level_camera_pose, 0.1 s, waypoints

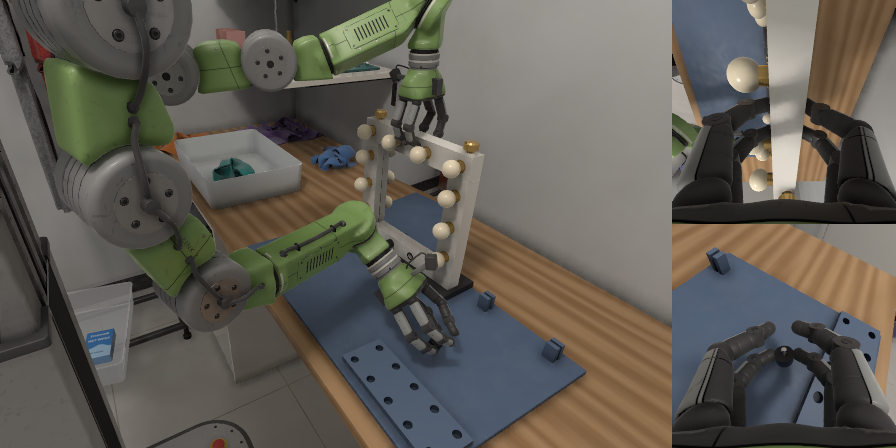R 197 539 541, 63 63 -46, -47 -17 -87, 17, tips 18 -17 147, 18 16 147, -18 18 147, -18 -18 147. L 182 286 869, 5 100 2, 83 -5 56, 26, tips 19 24 144, 18 -19 144, -18 -19 144, -18 24 145. Base. Camera 1391, 1 50 87, 100 -2 0
R549635385563563454453483413017t500500500i500500500m500500500r500500500 L545571467505600502583495556026t500500500i500500500m500500500r500500500 B500500500

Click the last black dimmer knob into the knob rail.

R546636392558572462464480409017t500499501i500501500m500496499r500504498 L545575467504600502583496556012t500460477i500549465m500548466r500447463
